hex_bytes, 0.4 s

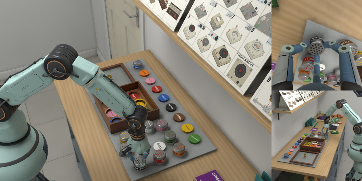R -37 1132 941, 0 100 1, -23 -1 97, 43, tips 0 -30 146, 25 15 146, -26 15 146. Base. Camera 2052, -3 62 78, 100 5 0

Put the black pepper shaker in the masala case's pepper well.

80583F4E5800800800CD08008008008008008007F67F0803800800800
